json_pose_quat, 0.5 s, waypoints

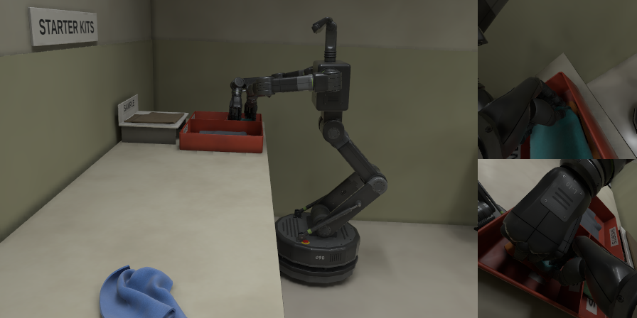R 508 -195 63, 1 -6 -100, -6 100 -6, 4, tips 17 30 126, 25 49 125, 4 50 127, -12 47 122, -27 49 110. L 416 -197 63, 0 0 -100, -6 100 0, 1, tips 15 -33 125, 25 -49 125, 3 -49 126, -13 -47 122, -27 -49 109. Base. Camera 353 2419 602, 5 -96 -29, -100 -6 4
{"right": {"position": [0.508, -0.195, 0.063], "rotation": [0.002, -0.028, 0.999, -0.032], "gripper": 0.004, "thumb": [0.017, 0.030, 0.126], "index": [0.025, 0.049, 0.125], "middle": [0.004, 0.050, 0.127], "ring": [-0.012, 0.047, 0.122], "little": [-0.027, 0.049, 0.110]}, "left": {"position": [0.416, -0.197, 0.063], "rotation": [0.001, -0.028, 1.000, 0.000], "gripper": 0.001, "thumb": [0.015, -0.033, 0.125], "index": [0.025, -0.049, 0.125], "middle": [0.003, -0.049, 0.126], "ring": [-0.013, -0.047, 0.122], "little": [-0.027, -0.049, 0.109]}, "base": [0.000, 0.000, 0.000]}

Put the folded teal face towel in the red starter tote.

{"right": {"position": [0.508, -0.196, 0.057], "rotation": [0.003, -0.028, 0.999, -0.035], "gripper": 0.000, "thumb": [0.018, 0.058, 0.116], "index": [0.020, 0.037, 0.120], "middle": [0.005, 0.042, 0.122], "ring": [-0.012, 0.048, 0.122], "little": [-0.028, 0.050, 0.110]}, "left": {"position": [0.416, -0.199, 0.057], "rotation": [0.001, -0.028, 1.000, -0.001], "thumb": [0.017, -0.059, 0.116], "index": [0.020, -0.036, 0.120], "middle": [0.004, -0.042, 0.122], "ring": [-0.013, -0.048, 0.122]}}
